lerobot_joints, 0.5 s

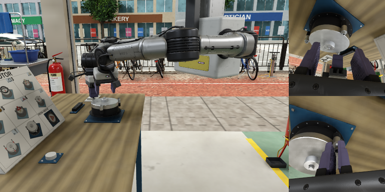R joints 86 47 -96 101 86 -81 -120, 528 -244 104, 0 0 -100, -11 -99 0, 9. L joints 92 11 -98 84 104 -62 -30, 528 -90 163, -6 -39 -92, 99 -16 0, 60. Torso joints 333. Base. Camera 886 799 399, -52 -81 -27, -84 54 -1
{"right_j1.pos": 85.9, "right_j2.pos": 47.3, "right_j3.pos": -96.2, "right_j4.pos": 101.2, "right_j5.pos": 85.6, "right_j6.pos": -81.5, "right_j7.pos": -119.5, "right_grip.pos": 9, "left_j1.pos": 92.4, "left_j2.pos": 11.2, "left_j3.pos": -98.0, "left_j4.pos": 84.4, "left_j5.pos": 104.3, "left_j6.pos": -62.3, "left_j7.pos": -29.5, "left_grip.pos": 64, "t1.pos": 332.6, "forward.pos": 0.0, "left.pos": 0.0, "turn_left.pos": 0.0}

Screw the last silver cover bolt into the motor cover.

{"right_j1.pos": 85.1, "right_j2.pos": 47.2, "right_j3.pos": -96.3, "right_j4.pos": 101.0, "right_j5.pos": 84.9, "right_j6.pos": -80.8, "right_j7.pos": -119.5, "right_grip.pos": 0, "left_j1.pos": 92.4, "left_j2.pos": 11.2, "left_j3.pos": -98.0, "left_j4.pos": 84.4, "left_j5.pos": 104.3, "left_j6.pos": -62.3, "left_j7.pos": -29.5, "left_grip.pos": 64, "t1.pos": 332.5, "forward.pos": 0.1, "left.pos": 0.0, "turn_left.pos": 0.0}
